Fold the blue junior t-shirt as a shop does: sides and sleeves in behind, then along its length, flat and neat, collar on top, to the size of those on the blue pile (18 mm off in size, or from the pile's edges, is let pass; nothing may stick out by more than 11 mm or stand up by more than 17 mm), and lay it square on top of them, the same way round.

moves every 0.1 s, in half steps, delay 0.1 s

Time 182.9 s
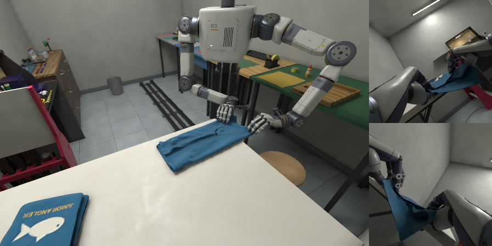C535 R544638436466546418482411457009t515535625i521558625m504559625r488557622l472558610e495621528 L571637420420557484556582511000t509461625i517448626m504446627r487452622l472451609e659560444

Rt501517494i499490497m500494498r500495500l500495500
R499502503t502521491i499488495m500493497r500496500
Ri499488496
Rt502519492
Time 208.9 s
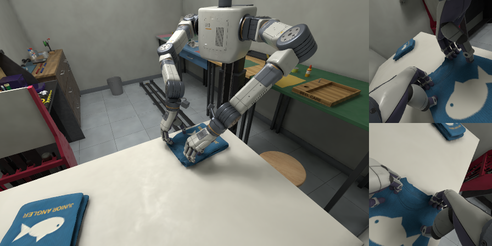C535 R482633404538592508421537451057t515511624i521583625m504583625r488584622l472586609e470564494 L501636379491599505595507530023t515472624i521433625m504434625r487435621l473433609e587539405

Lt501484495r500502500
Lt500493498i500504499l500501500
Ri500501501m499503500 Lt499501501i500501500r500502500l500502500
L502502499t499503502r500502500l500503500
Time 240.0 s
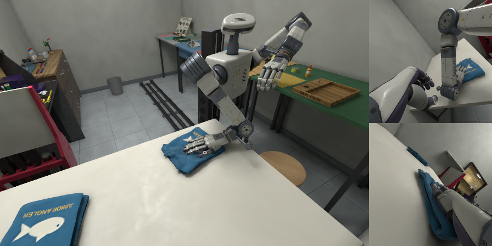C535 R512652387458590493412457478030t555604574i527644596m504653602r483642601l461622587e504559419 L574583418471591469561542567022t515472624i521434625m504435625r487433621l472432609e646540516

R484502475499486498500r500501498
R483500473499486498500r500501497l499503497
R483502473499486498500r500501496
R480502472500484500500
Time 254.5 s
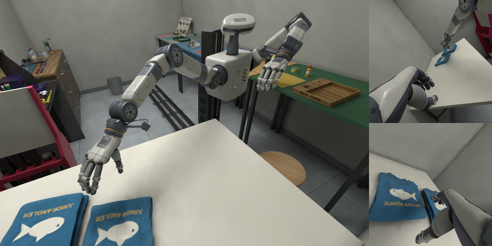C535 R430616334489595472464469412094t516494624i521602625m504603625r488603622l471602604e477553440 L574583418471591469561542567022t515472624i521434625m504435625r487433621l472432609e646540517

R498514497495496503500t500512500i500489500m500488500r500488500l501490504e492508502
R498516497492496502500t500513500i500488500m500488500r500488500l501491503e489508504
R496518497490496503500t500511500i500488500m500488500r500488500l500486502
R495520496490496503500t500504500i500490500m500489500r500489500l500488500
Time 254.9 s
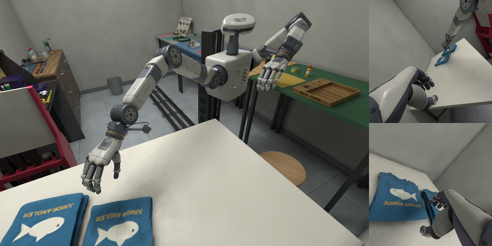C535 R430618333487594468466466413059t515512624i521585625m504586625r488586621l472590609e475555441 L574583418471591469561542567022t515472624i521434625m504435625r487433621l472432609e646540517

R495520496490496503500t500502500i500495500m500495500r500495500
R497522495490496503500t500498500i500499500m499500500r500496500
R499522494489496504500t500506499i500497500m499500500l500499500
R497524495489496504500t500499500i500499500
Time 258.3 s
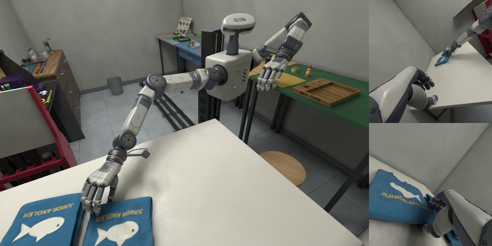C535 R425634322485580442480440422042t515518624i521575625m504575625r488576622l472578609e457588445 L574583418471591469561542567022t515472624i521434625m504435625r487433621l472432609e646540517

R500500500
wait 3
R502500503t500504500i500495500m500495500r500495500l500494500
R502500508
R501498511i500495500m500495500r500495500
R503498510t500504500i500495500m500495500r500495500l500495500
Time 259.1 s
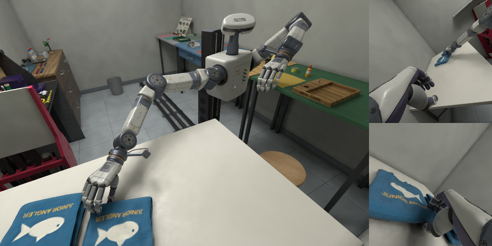C535 R426634323485580442480440422035t515521624i521571625m504571625r488571622l472572609e456588445 L574583418471591469561542567022t515472624i521434625m504435625r487433621l472432609e646540517

R502498508i500495500m500495500r500495500l500495500
R502500508t500503500i500495500m500495500r500495500l500495500
R502500508t500503500i500495500m500495500r500495500l500495500
R501500506t500503500i500495500m500495500r500495500l500495500
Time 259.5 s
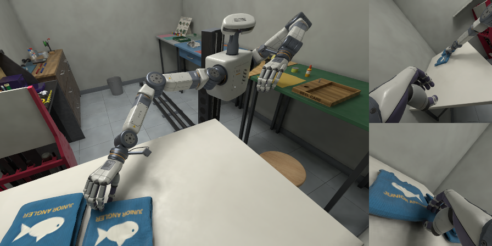C535 R426634324485580442480440423026t515524624i521565626m504565625r488566622l472567609e456587447 L574583418471591469561542567022t515472624i521434625m504435625r487433621l472432609e646540517

R502500503t500504500i500494500m500495500r500495500l500495500
R501500502t500504500i500494500m500495500r500495500l500495500
R501500502t500504500i500494500m500495500r500495500l500495500
Rt500504500i500494500m500495500r500495500l501495500
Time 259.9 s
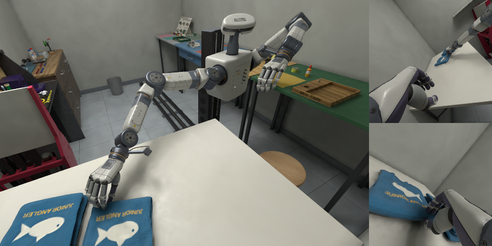C535 R426634325485580442480440422016t515528624i521559626m504560625r488559622l472561609e455586448 L574583418471591469561542567022t515472624i521434625m504435625r487433621l472432609e646540517

Rt500504500i500494500m500495500r500495500l501495500
R500502500t500504500i500494499m500495500r500495500l500495500
Rt500505500i500493499m500495500r500495500l500495500
Rt500505500i500494499m500495500r500495500l500495500
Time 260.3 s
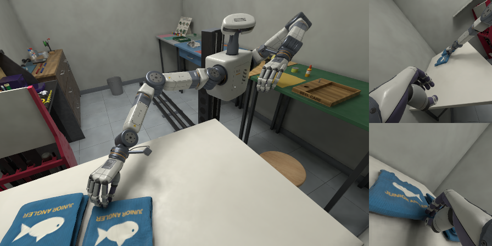C535 R426634325485580442480440422005t515532624i521552626m504554626r488553622l472555609e455586448 L574583418471591469561542567022t515472624i521434625m504435625r487433621l472432609e646540517

Rt500505500m500494500r500495500l500495500
Rt500506500r500496500
Rt500508499m500496499
Rt501512497i499494498m500497498
Rt502520493i499490496m500495497
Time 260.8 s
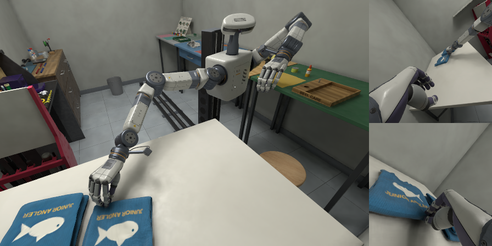C535 R426634325485580442480440422000t515534626i521549625m504548626r488547622l472549609e455586448 L574583418471591469561542567022t515472624i521434625m504435625r487433621l472432609e646540517

Rt503526490i498486494m501493497
Rm501494497
Rm501494497
Ri495488495
R497496499
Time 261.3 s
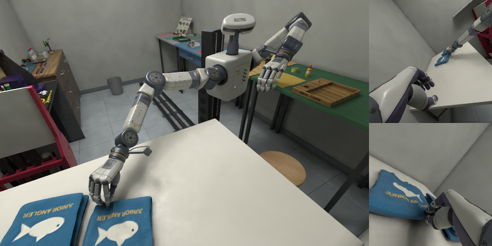C535 R426634325485580442480440422000t515536625i525547625m504546625r488547622l472549609e455586448 L574583418471591469561542567022t515472624i521434625m504435625r487433621l472432609e646540517

R497492499
R496486497498500501500
R496484497
R495482496498502501500
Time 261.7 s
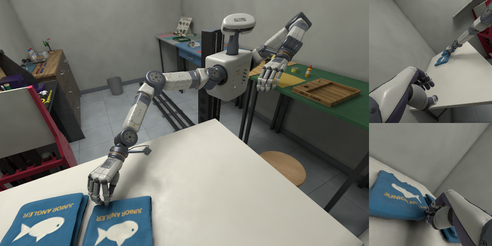C535 R426633325485580442480440423000t515536625i524547625m504546625r488547622l472549609e455585448 L574583418471591469561542567022t515472624i521434625m504435625r487433621l472432609e646540517

R494482497498502501500
R495480496
R495480496497500499500
R495482496497500499500
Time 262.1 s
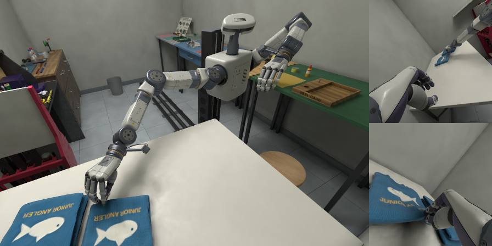C535 R425629324484579441479439423000t515536625i524547625m504546625r488547622l472549609e456584448 L574583418471591469561542567022t515472624i521434625m504435625r487433621l472432609e646540517

R495484496
R496486497498502501500
R496486497498502501500
hold
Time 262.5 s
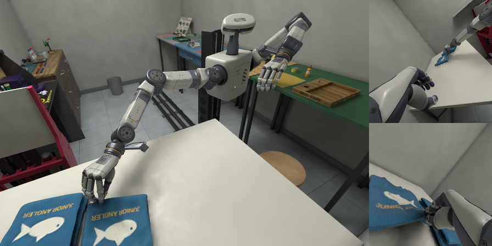C535 R424626323483578440479438424000t515536625i524547625m504546625r488547622l472549609e456583447 L574583418471591469561542567022t515472624i521434625m504435625r487433621l472432609e646540517

hold
hold
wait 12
R497496499498500501500
R496490500497502502500
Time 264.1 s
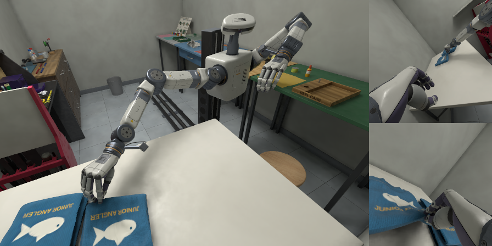C535 R424625323483578440479438425000t515536625i524547625m504546625r488547622l472549609e456583447 L574583418471591469561542567022t515472624i521434625m504435625r487433621l472432609e646540517

R495488498
R492486498497502502500
R491484496496502500500
R488484495494504501500
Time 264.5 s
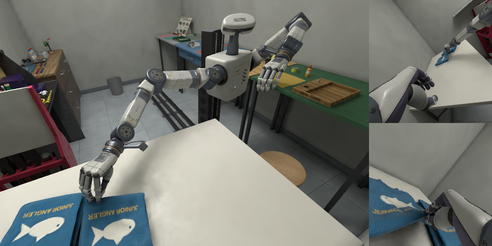C535 R423623323482577439479436426000t515536625i524547625m504546625r488547622l472549609e456583447 L574583418471591469561542567022t515472624i521434625m504435625r487433621l472432609e646540517

R487484493494504501500
R485484494495504503500
R483484494495504503500
R481486495494504501500
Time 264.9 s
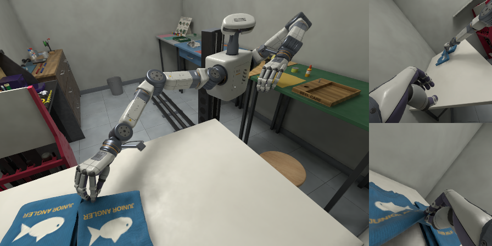C535 R420620322480574436478433429000t515536625i524547624m504546625r488547622l472549609e456584447 L574583418471591469561542567022t515472624i521434625m504435625r487433621l472432609e646540517

R478488494492504502500
R480490493492504502500
R478492494493506504500
R478492494495506503500
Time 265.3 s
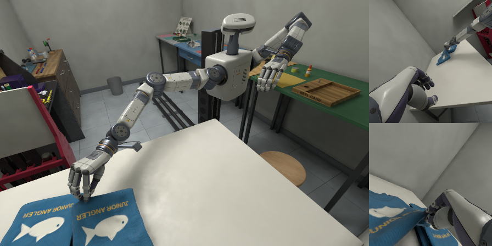C535 R417618321477571434477430433000t515536625i524547624m504546625r488547622l472549609e456587446 L574583418471591469561542567022t515472624i521434625m504435625r487433621l472432609e646540517

R478492494495504503500
R478494494494504501500
R478496494494504501500
R480498493494504501500
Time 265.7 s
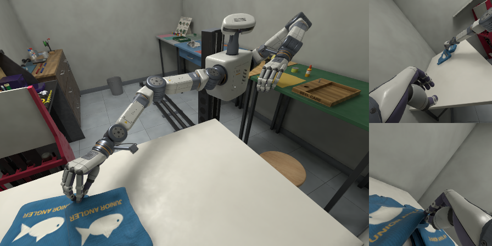C535 R412616319474568432476427436000t515536625i524547624m504546625r488547622l472549609e457591445 L574583418471591469561542567022t515472624i521434625m504435625r487433621l472432609e646540517

R481498495495504503500
R482498496
R485498497497502502500
R487498498497502502500
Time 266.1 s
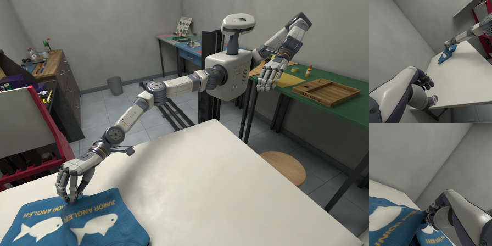C535 R409616318471566430475425439000t515536625i524547624m504546625r488547622l472549609e457596443 L574583418471591469561542567022t515472624i521434625m504435625r487433621l472432609e646540517

R492500498
hold
hold
hold
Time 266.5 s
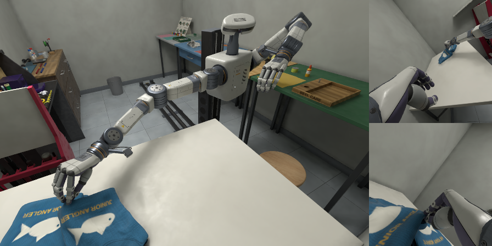C535 R407616318470564430476424440000t515536625i524547624m504546625r488547622l472549609e458599441 L574583418471591469561542567022t515472624i521434625m504435625r487433621l472432609e646540517

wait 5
R496500500500502500500
R491498500498502501500
R485498502497504502500
R482498501496504500500
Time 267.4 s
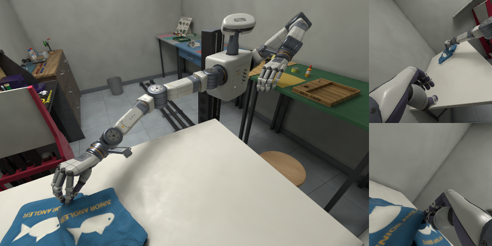C535 R406616318470564429475423441000t515536625i524547624m504546625r488547622l472549609e458599441 L574583418471591469561542567022t515472624i521434625m504435625r487433621l472432609e646540517

R479500503497506502500
R477498504497506502500
R476498506497506502500
R476498506497506502500
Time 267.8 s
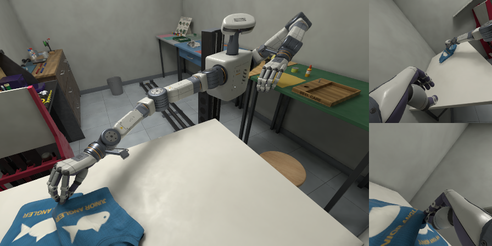C535 R402615318466562429474421444000t515536625i524547624m504546625r488547622l472549609e459603440 L574583418471591469561542567022t515472624i521434625m504435625r487433621l472432609e646540517

R476500506495506503500
R476500506495506503500
R475500509495506503500
R476500511497506502500
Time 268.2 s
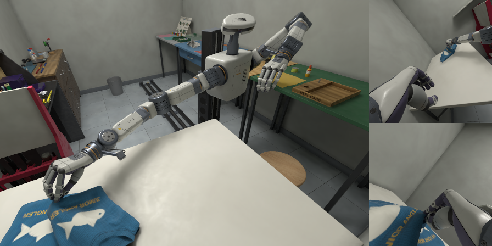C535 R397615319463559429473419447000t515536625i524547624m504547625r488547622l472549609e461607438 L574583418471591469561542567022t515472624i521434625m504435625r487433621l472432609e646540517

R479502512497506502500
R481500511497504502500
R481500511495504503500
R483502510495504503500
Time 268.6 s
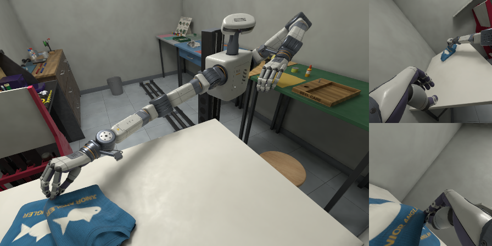C535 R393615322460557428473418450000t515536625i524547624m504547625r488547622l472549609e462610437 L574583418471591469561542567022t515472624i521434625m504435625r487433621l472432609e646540517

R487502510497504502500
R489502509498504501500
hold
hold
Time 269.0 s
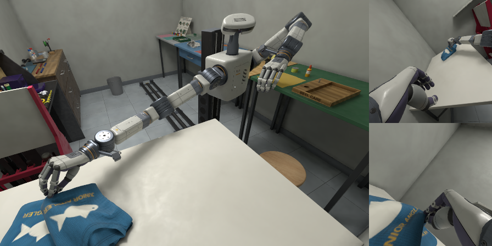C535 R391615323457555428472417452000t515536625i524547624m504547625r488547622l472549609e463613437 L574583418471591469561542567022t515472624i521434625m504435625r487433621l472432609e646540517

hold
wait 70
R496500505
R492500507500502500500
R488500511
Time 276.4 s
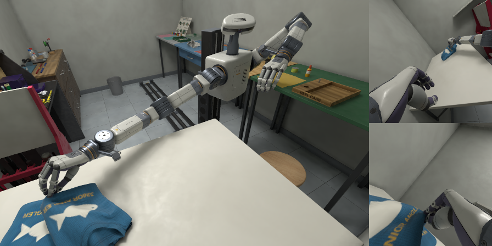C535 R390615324457555428472417452000t515536625i524547624m504547625r488547622l472549609e463613437 L574583418471591469561542567022t515472624i521434625m504435625r487433621l472432609e646540517

R488500511500504500500
R486502512502504499500
R486504512502504499500
R484504513501504497500
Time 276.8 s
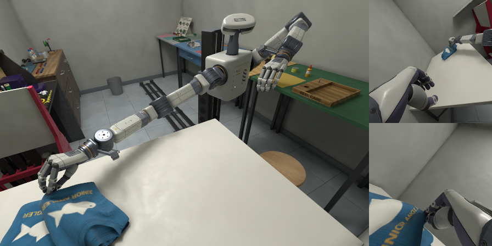C535 R388616326456556430471417453000t515536625i524547624m504547625r488547622l472549609e462613439 L574583418471591469561542567022t515472624i521434625m504435625r487433621l472432609e646540517

R484506513502504499500
R483508514502504499500
R484510516502504499500
R485510515502504499500
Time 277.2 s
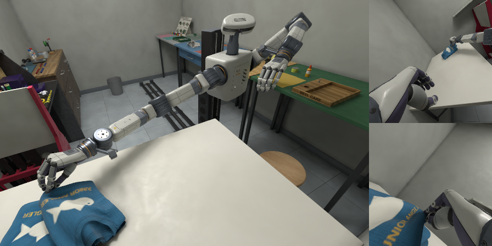C535 R385617328455557431469418452000t515536625i524547624m504547625r488547622l472549609e460612440 L574583418471591469561542567022t515472624i521434625m504435625r487433621l472432609e646540517

R488510511
R490508510502502499500
R490510508
R494506506500502500500
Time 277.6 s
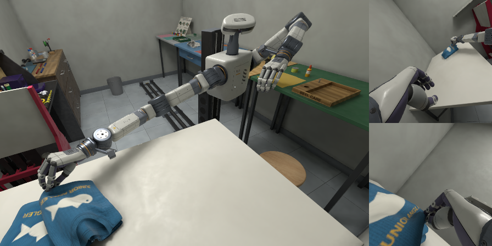C535 R383619331454558433468418452000t515536625i524547624m504547625r488547622l472549609e459612441 L574583418471591469561542567022t515472624i521434625m504435625r487433621l472432609e646540517

hold
hold
hold
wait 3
R497502502502500499500
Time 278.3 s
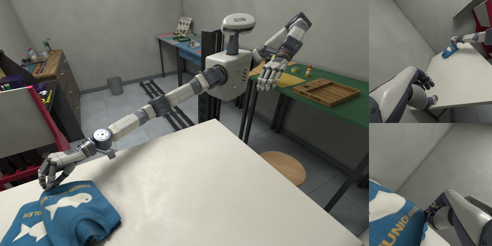C535 R382619331453557433468418453000t515536625i524547624m504547625r488547622l472549609e459613442 L574583418471591469561542567022t515472624i521434625m504435625r487433621l472432609e646540517

R496506505
R494510506502500499500
R494512506502500499500
R492512507503500498500
